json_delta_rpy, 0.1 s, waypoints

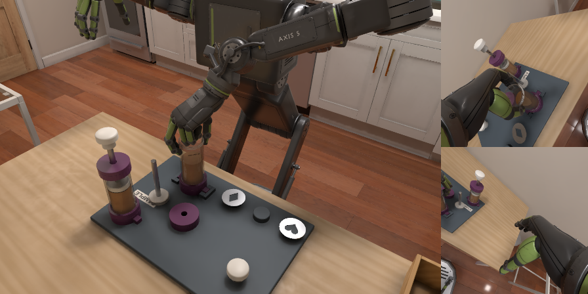R 356 -208 323, -1 0 -100, 100 0 -1, 96, tips 15 -12 123, 21 106 124, 4 106 125, -13 107 122, -28 104 102. L 446 102 143, -1 0 -100, -85 53 0, 48, tips 16 -15 124, 24 -77 125, 6 -78 125, -10 -40 62, -21 -40 56. Base. Camera 935 500 615, -66 -43 -61, -55 84 0

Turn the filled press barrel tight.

{"right": {"position": {"x": 0.2, "y": -0.3, "z": -0.1}, "rotation": {"roll": 0.1, "pitch": -0.5, "yaw": 0.0}}, "left": {"position": {"x": 2.8, "y": -0.6, "z": 2.0}, "rotation": {"roll": -0.2, "pitch": -0.8, "yaw": -20.5}, "grip": 0.35, "thumb": {"thumb_x": 1.2, "thumb_y": -31.7, "thumb_z": -8.1}, "index": {"index_x": -1.8, "index_y": 16.9, "index_z": -3.0}, "middle": {"middle_x": 0.3, "middle_y": 17.6, "middle_z": -4.3}, "ring": {"ring_x": 0.0, "ring_y": 0.1, "ring_z": -4.3}, "little": {"little_x": -0.1, "little_y": -0.5, "little_z": -2.4}}}
